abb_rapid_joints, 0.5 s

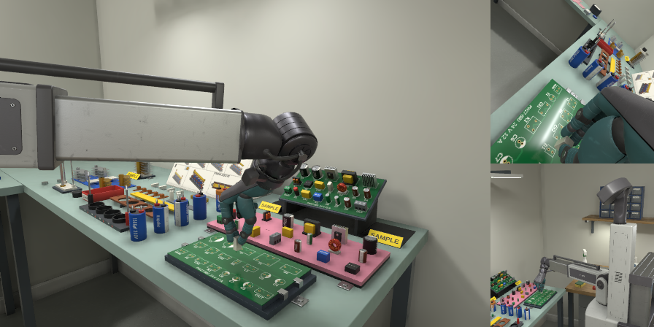R joints 20 85 210 33 -102 -114, 669 -125 62, 0 0 -100, -11 99 0, 6, tips 15 37 122, 23 58 122, 7 57 123, -8 28 64, -17 31 57. Torso joints 691. Base. Camera 309 -566 312, 64 75 -18, 76 -65 0
MoveAbsJ [19.9,85.4,210.1,33.4,-101.7,-114.2], vmax, fine, tool0;
g_MoveTo 5.6;
Set_thumb [14.9,36.9,121.7];
Set_index [23.2,58.3,122.0];
Set_middle [6.8,56.8,123.0];
Set_ring [-7.9,28.4,64.2];
Set_little [-17.3,31.0,56.7];
Set_torso [691.4];
Set_base [0.0,0.0,0.0];

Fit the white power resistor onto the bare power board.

MoveAbsJ [19.5,84.4,214.7,32.5,-102.2,-117.9], vmax, fine, tool0;
g_MoveTo 0.0;
Set_thumb [14.5,47.3,118.3];
Set_index [22.5,55.1,121.2];
Set_middle [5.9,50.9,120.7];
Set_ring [-8.1,28.5,63.7];
Set_little [-16.6,30.7,57.6];
